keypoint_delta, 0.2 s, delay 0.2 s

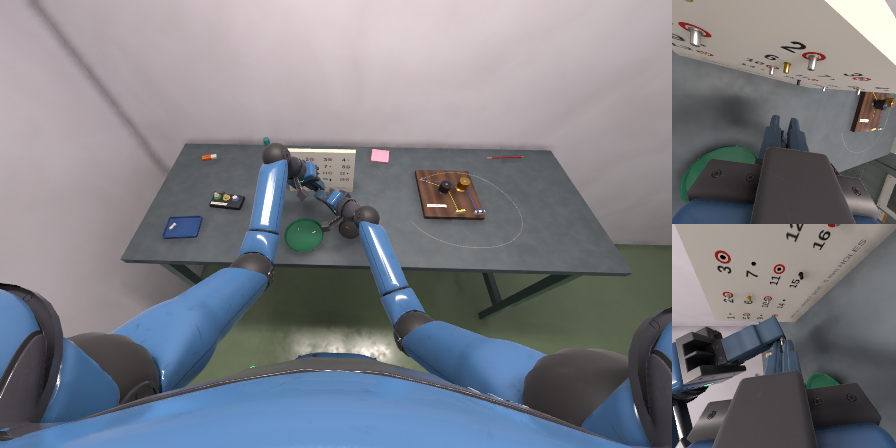R -56 658 556, -64 35 68, 47 88 -1, 4. L -60 649 588, 46 84 28, 88 -47 -3, 14. Camera 759, 0 83 55, 100 0 0

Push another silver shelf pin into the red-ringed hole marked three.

R504500492503503500498495500 L496496509500500499499500500
